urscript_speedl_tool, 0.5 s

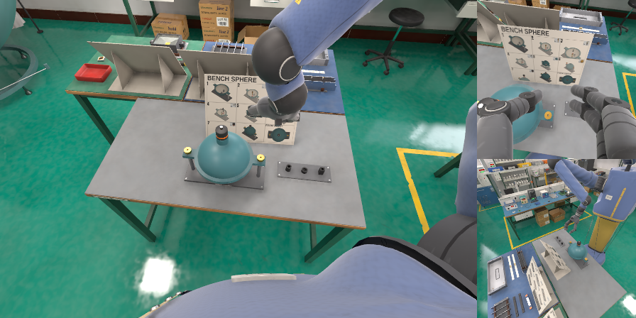R 106 521 533, 3 79 61, 100 -1 -4, 49, tips 0 -37 177, 15 35 178, -15 35 178. Head -13 55. Camera 871, 0 82 57, 100 0 0

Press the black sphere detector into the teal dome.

speedl(in_tool([0.000, 0.001, 0.001, 0.00, 0.00, 0.00]), a=5)
rq_move(172)
set_thumb([0.000, 0.000, 0.000])
set_index([0.000, 0.000, 0.000])
set_middle([0.000, 0.000, 0.000])
set_head([0.00, 0.00])
